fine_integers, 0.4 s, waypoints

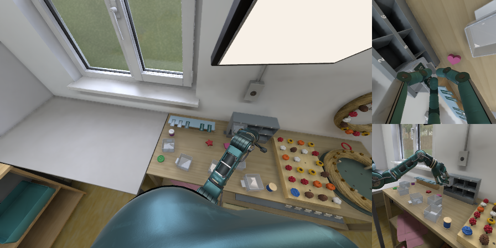R 375 -448 140, 48 -29 -83, 9 96 -28, 11, tips 0 -14 152, 12 7 152, -12 7 152. Base. Camera 101 -25 765, 59 -21 -78, -33 -94 0
37529,-44844,14015,177,26044,-4030,1145,0,-1389,15213,1220,705,15240,-1221,705,15244,0,0,0

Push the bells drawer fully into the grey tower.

39849,-46249,14277,183,26043,-4031,1136,0,-1385,15215,1256,710,15254,-1252,707,15258,-19,0,2
